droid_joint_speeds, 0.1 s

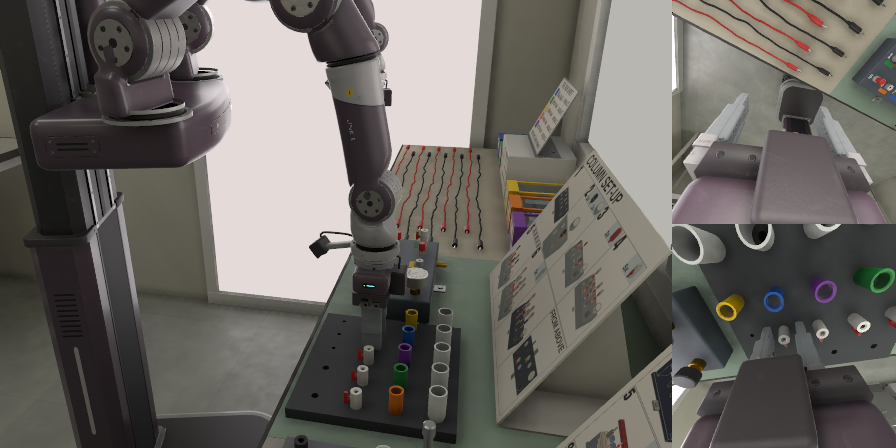R joints 21 44 53 72 -1 11 -4, 391 -316 815, 1 -1 -100, -29 -96 0, 32. L joints 5 31 25 98 0 26 -5, 444 219 984, 0 0 -100, 0 -100 0, 94. Torso joints 814. Base. Camera 294 -1039 1297, 5 92 -38, 100 -6 -1

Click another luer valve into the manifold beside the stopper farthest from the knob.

[-0.02, 0.02, -0.02, -0.02, 0.00, 0.03, 0.03, 1.00, 0.00, 0.00, 0.00, 0.00, 0.00, 0.00, 0.00, 0.00, 0.000, 0.000, 0.000, 0.00]
